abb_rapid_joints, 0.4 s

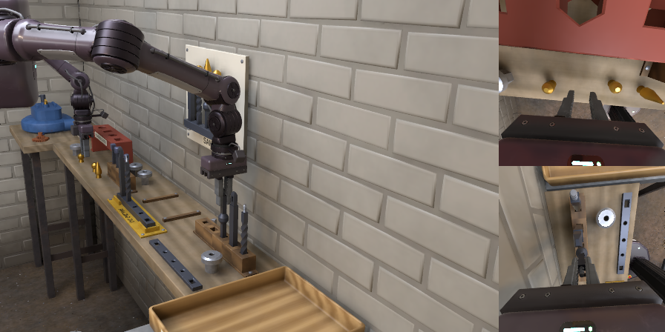R joints 92 43 -118 68 -65 12 17, 560 -351 970, -1 0 -100, -99 -17 1, 12. L joints 87 93 -130 100 -48 -6 -75, 282 500 879, -1 0 -100, 18 -98 0, 29. Torso joints 868. Base. Camera 159 -1477 1458, 37 88 -31, 93 -38 3
T_ROB_R: MoveAbsJ [92.1,43.4,-118.4,68.2,-65.3,11.5,16.9], vmax, fine, tool0;
T_ROB_R: g_MoveTo 11.9;
T_ROB_L: MoveAbsJ [87.0,92.9,-129.6,99.7,-48.0,-6.4,-75.2], vmax, fine, tool0;
T_ROB_L: g_MoveTo 28.9;
Set_torso [868.4];
Set_base [0.0,0.0,0.0];

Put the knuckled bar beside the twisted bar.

T_ROB_R: MoveAbsJ [98.9,46.0,-117.0,75.0,-71.6,11.6,19.4], vmax, fine, tool0;
T_ROB_R: g_MoveTo 0.0;
T_ROB_L: MoveAbsJ [87.0,92.9,-129.6,99.7,-47.9,-6.4,-75.2], vmax, fine, tool0;
Set_base [-0.1,0.0,0.0];
